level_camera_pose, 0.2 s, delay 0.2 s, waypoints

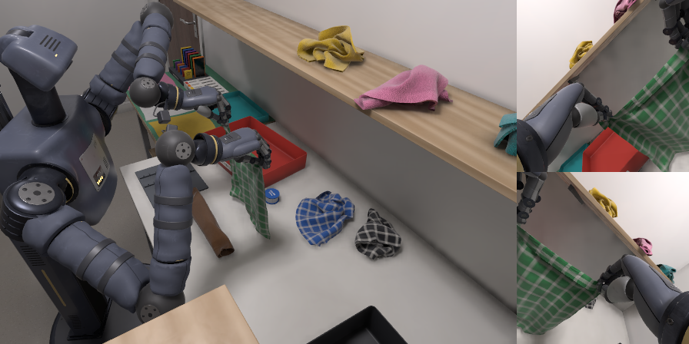R 5 469 634, 48 84 24, 67 -53 51, 0, tips 18 47 122, 18 58 126, 4 49 123, -13 48 121, -27 50 109. L -87 469 818, 49 84 24, -81 54 -23, 0, tips 13 -43 125, 24 -46 124, 6 -50 126, -10 -43 56, -22 -42 51. Base. Camera 1588, 1 62 78, 100 -1 0
R501617409548584524567447551000t500500500i500500500m500500500r500500500l500500500 L478617455549584524419554477000t500500500i500500500m500500500r500500500l500500500 B500500500

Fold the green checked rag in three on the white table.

R496618406t502524486i501478490m500495497 L473618452549584524419554477000t507461480i493515492m498519488l501500499 B500500499
